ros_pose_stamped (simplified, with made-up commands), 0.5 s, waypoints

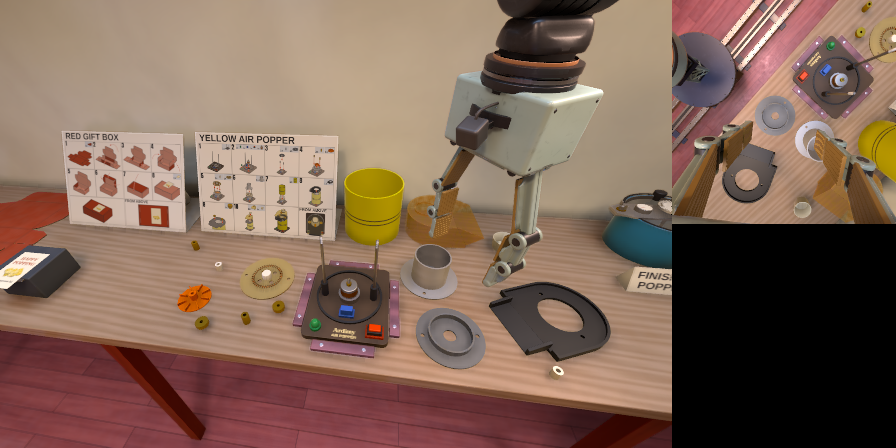R 572 209 219, 1 2 -100, 83 56 2, 105. Base. Camera 202 349 545, 77 13 -62, 14 -99 -3
pose: {position: {x: 0.5716, y: 0.2090, z: 0.2193}, orientation: {x: -0.467, y: -0.884, z: -0.012, w: 0.001}}
gripper: {position: 0.1050}
base: {forward: 0.0000, left: 0.0000, turn_left: 0.000}

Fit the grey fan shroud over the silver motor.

pose: {position: {x: 0.5542, y: 0.1943, z: 0.0634}, orientation: {x: -0.453, y: -0.891, z: -0.002, w: -0.001}}
